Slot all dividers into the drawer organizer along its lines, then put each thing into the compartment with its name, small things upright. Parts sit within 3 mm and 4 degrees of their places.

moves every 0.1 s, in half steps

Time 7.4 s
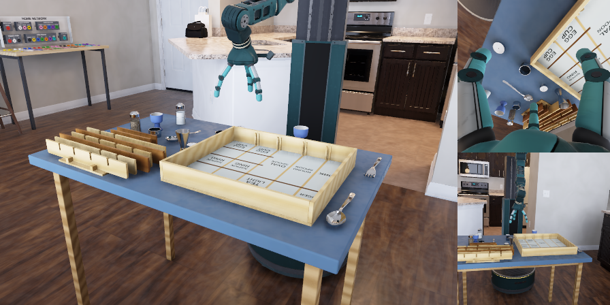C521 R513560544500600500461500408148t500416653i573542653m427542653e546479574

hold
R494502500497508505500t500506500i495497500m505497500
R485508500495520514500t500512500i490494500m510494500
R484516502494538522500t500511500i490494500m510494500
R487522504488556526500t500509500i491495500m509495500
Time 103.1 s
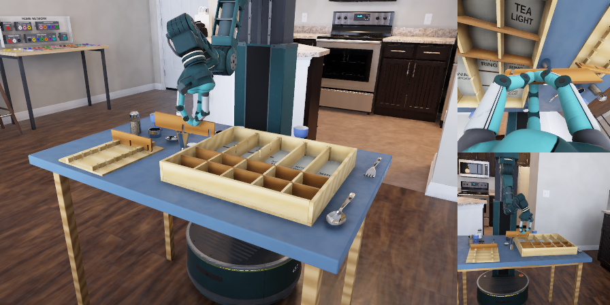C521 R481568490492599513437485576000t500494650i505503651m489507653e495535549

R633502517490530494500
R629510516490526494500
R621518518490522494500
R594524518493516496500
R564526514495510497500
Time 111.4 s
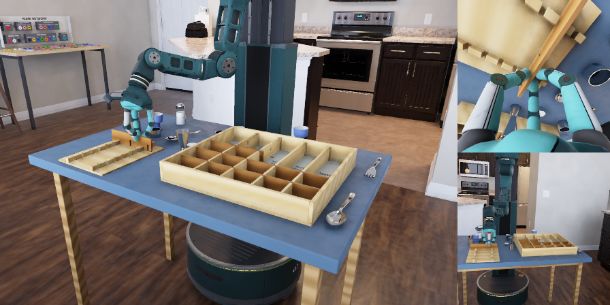C521 R429591525499600500556500583010t500486653i512507652m490506654e496540572

Rt500507497i494496497m508495495
Rt500520489i478487486m523487482
Rt500531480i467481472m533481468
R500496500t500534476i469482471m535480465
R500480500i469482470m533480467
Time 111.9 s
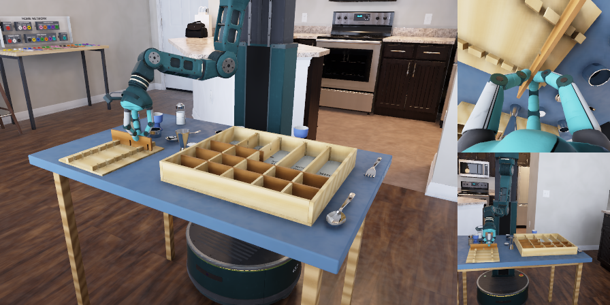C521 R429591525500600500556500583000t500487652i506503649m495503651e496540572

R500460500500498500500
R502442499502496499500t500533477
R505436496506490498500
R517454493514468498500
R528480490524444496500m534480465
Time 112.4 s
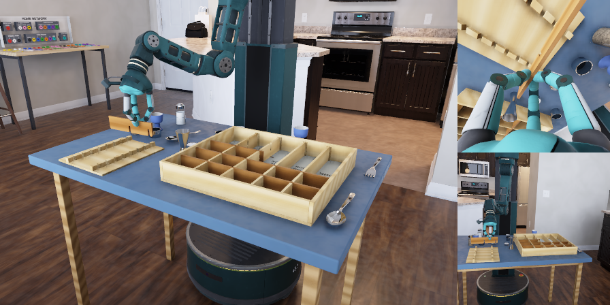C521 R431578524500600505546495589000t500487652i505503649m495503651e493539570

R534494487531428498500
R533498485531420500500
R533500485528418503500
R531500485524418506500
R531502485524418510500
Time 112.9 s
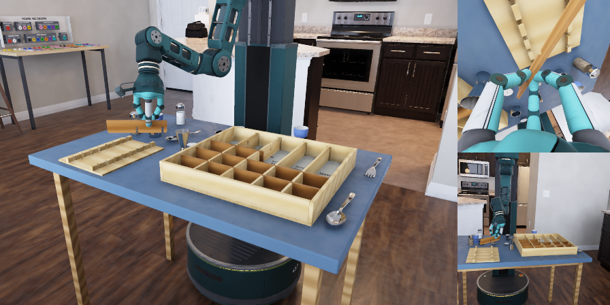C521 R439577521485595527479470593000t500487652i505503649m495503651e490538564

R531504483523418515500
R531504483519418517500
R529502484518418520500
R529500484514418521500
R526496482510418522500
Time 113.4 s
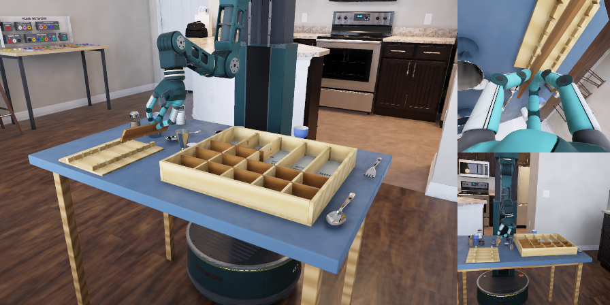C521 R446577516450585519429448548000t500487652i505503649m495503651e498540565

R526492482508416523500
R526490482506416523500
R528486482505416519500
R532484481503414518500
R536484482502414516500
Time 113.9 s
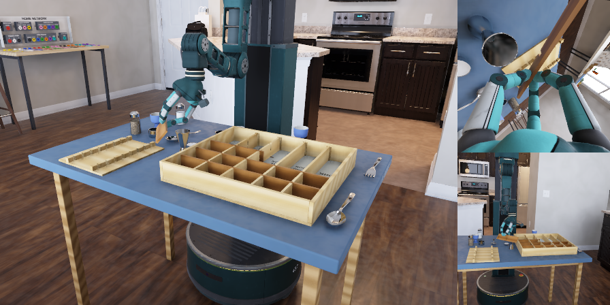C521 R453574511436573476428432487000t500487652i505503649m495503651e507541577

R543486482502414514500
R547488481501414510500
R550490480500412508500
R555494481500412508500
R557500482500412508500
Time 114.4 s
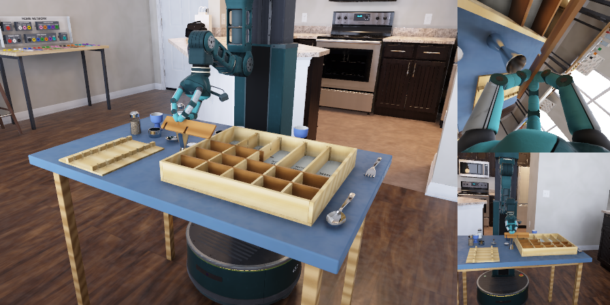C521 R467571504466568435465427441000t500487652i505503649m495503651e512541585

R560504484500412506500
R560504485500412506500
R557502488500414506500
R556502491498414509500
R553498496499412511500
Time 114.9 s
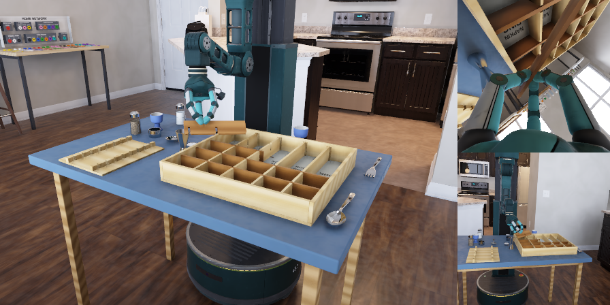C521 R484572501518567428522426436000t500487652i505503649m495503651e511541583

R549494499500412515500
R546490502500414521500
R545488504501416525500
R545486506503416526500
R543486507504418530500
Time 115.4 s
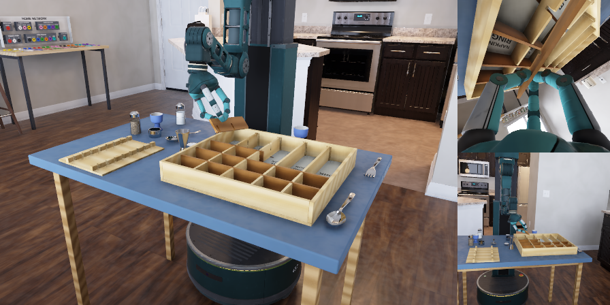C521 R497569502551575459573436474000t500487652i505503649m495503651e507541576

R544490509503420532500
R548492510503420534500
R553496510504422538500
R557498511501424541500
R560504515500426544500
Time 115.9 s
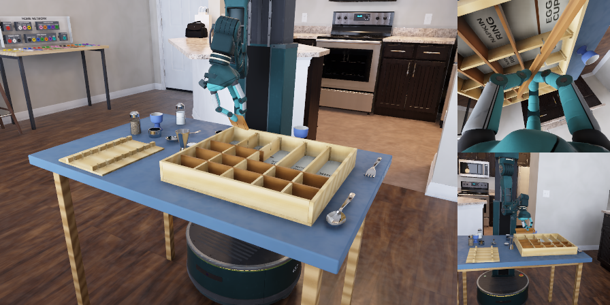C521 R510568506538592496587465534000t500487652i505503649m495503651e508541571

R563508518498428544500
R562510520494430545500
R557512520491436542500
R544516517492450531500
R530518510493466521500
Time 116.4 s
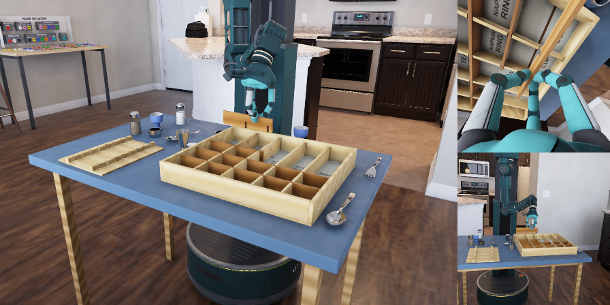C521 R523571511499600503560498580000t500487652i505503649m495503651e510541577

R516522506496482509500
R506522500
R500514500
hold
R500500500
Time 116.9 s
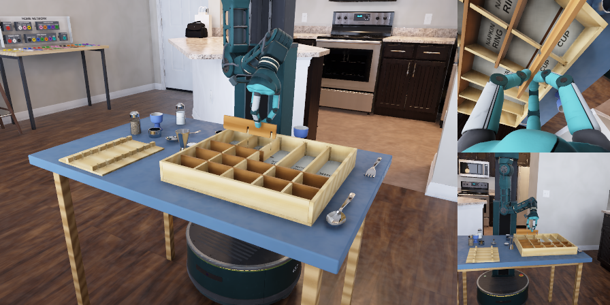C521 R525575511494600501553502585000t500487652i505503649m495503651e508542580

hold
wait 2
R498500501499500498500
R497504503501502496500
R497508503
R498514501
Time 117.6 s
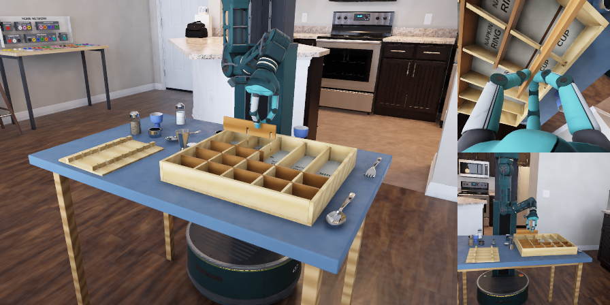C521 R525576512497600501554501584000t500487652i505503649m495503651e508541581

R498522501
R498528501
R499532502
R499534502
R500530500
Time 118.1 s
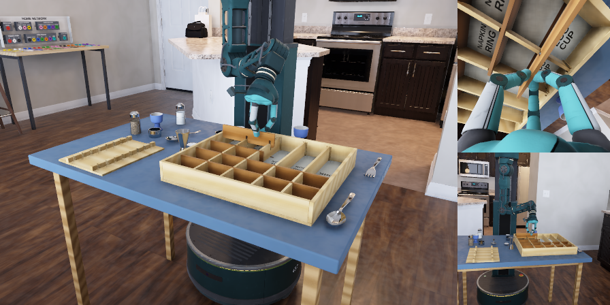C521 R524584512497600502554500584000t500487652i505503649m495503651e507541583

R500528500
R500530500
R500532500
R500522500
hold
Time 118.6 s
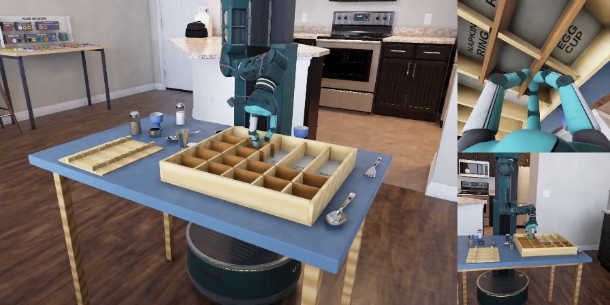C521 R524591512497600501554501584000t500487652i505503649m495503651e506541584

hold
Rt500526484i476486479m527484476
Rt500509495i491495494m510494493
Rt500499500i501500500m499500500
Rt500499500
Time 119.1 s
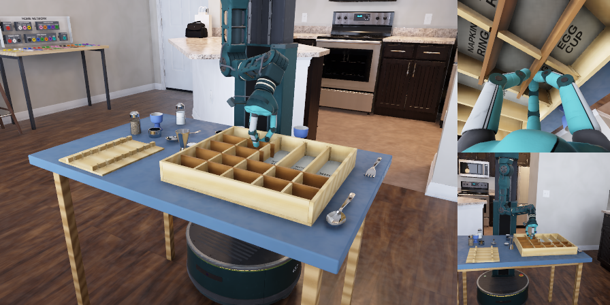C521 R524591512497600501554501584004t500485653i507504650m493504651e506541584

Rt500499500i501501500m499501500
Rt500499500i501501500m499501500
Rt500495499i505503500m494504499
Rt500495499i508505502m490506500
Ri508505503
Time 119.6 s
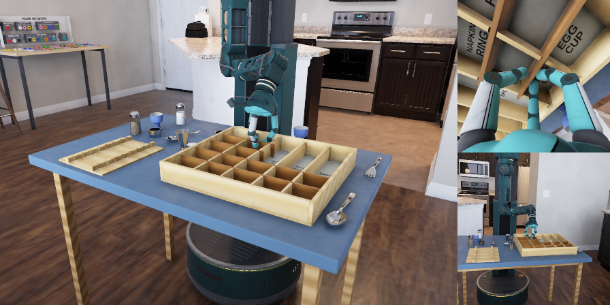C521 R524591512497600501554501584018t500479652i513508651m486508651e506541584

Rt500501500i505503502m495503501
R500496500
R500478500i502501501m499501501
R499454502500498500500
R496428522499486498500
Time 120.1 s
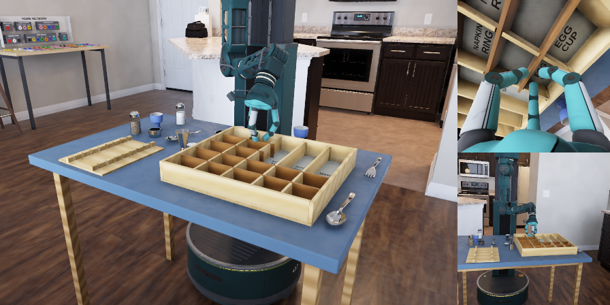C521 R524585512497600501553501585022t500481652i517510652m483510652e506541584

R491414542499474496500
R488422547499472496500
R488442541499478496500
R494470524499486498500
hold
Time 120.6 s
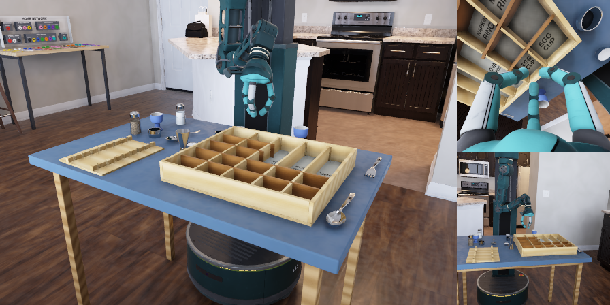C521 R522570522499600499536501593022t500481652i517510652m483510652e503540592

hold
hold
hold
hold
hold
hold
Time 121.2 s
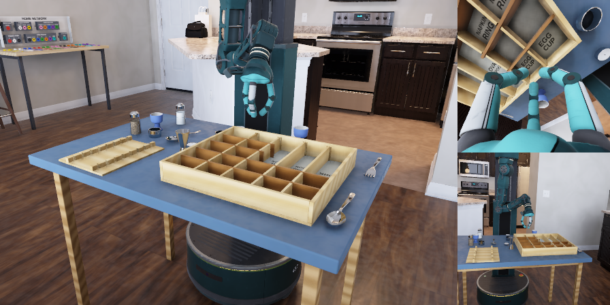C521 R522570522499600500536501593022t500481652i517510652m483510652e503540592

hold
B498500497
B494500490
B488500478
R501500502 B482501466
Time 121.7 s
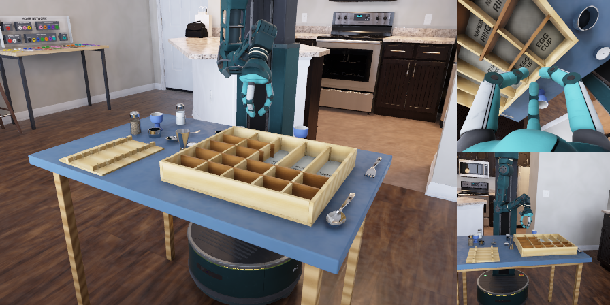C521 R521570524499600500540500592022t500481652i517510652m483510652e504540594

B475501455
B470501446
R501500502 B465502438
R501500502500502500500 B461503430
B458503425
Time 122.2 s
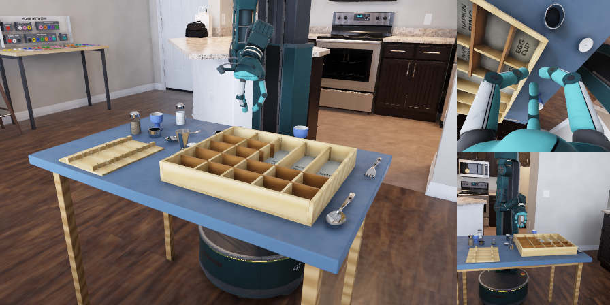C521 R517570539500600500560500580022t500481652i517510652m483510652e515540610

R500498500 B457503423
B456503421
B456503421
B456503422
B458503425
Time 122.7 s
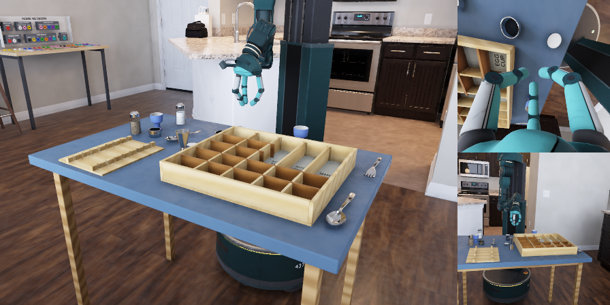C521 R518570558500600500580500560022t500481652i517510652m483510652e537540627

B461503431
B466503438
B470502447
R499502498 B475502458
B481501468
